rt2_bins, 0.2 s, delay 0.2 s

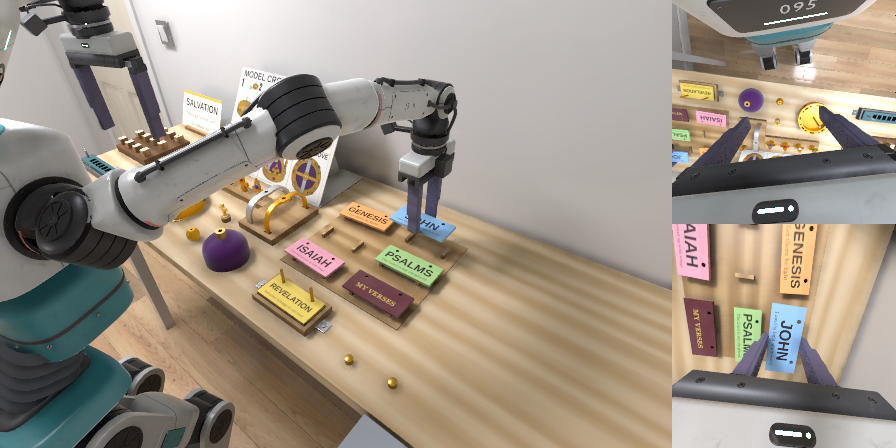R 502 -575 75, 0 -1 -100, 96 -29 0, 57. L 303 -40 297, 0 0 -100, 0 100 0, 128. Base. Camera -169 -718 580, 71 37 -60, 42 -90 -6

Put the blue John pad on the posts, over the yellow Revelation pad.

0 98 150 127 128 128 128 149 128 128 128 128 128 128 0 128 128 128
